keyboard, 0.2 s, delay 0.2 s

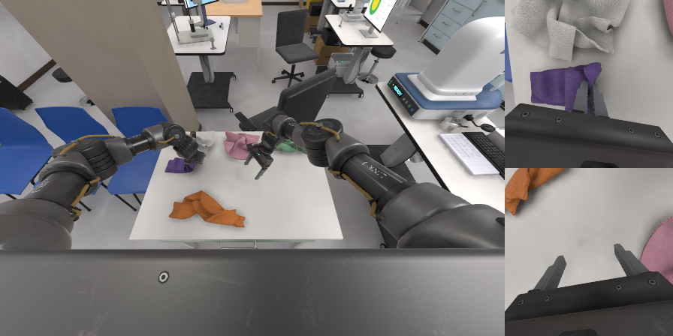R -2 703 433, -45 85 -28, -53 0 85, 88. L -290 698 491, -17 92 36, 93 26 -24, 7. Base. Camera 1554, 0 85 53, 100 0 0

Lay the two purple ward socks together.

L> a9 r7 k1 q2 l6 x1
